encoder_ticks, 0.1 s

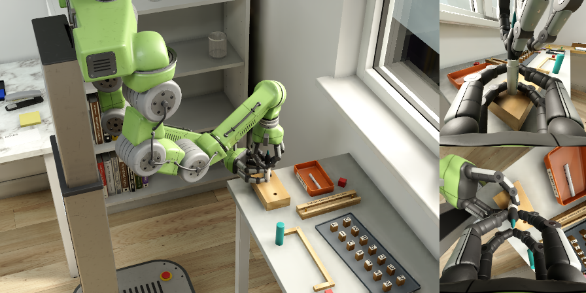R joints -17 -16 59 74 111 159 158, 449 -86 126, 0 0 -100, 86 -50 0, 12, tips 19 -13 146, 18 15 146, -18 5 145, -18 -6 145. L joints -15 -16 6 81 124 -51 -14, 456 -68 67, 57 -82 0, -82 -57 0, 12, tips 18 14 145, 18 -14 146, -18 -15 146, -18 14 145. Torso joints 726. Base. Camera -183 -1490 1382, 25 75 -61, 95 -33 -1
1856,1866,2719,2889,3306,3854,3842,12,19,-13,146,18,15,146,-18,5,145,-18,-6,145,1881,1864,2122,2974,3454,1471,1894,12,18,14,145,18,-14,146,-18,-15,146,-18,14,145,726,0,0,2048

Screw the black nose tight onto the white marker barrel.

1858,1868,2718,2890,3304,3858,3850,14,19,-15,146,18,15,146,-18,5,145,-18,-6,145,1881,1864,2121,2974,3454,1472,1892,0,18,-15,128,19,28,118,-17,27,119,-17,-28,116,726,0,0,2048
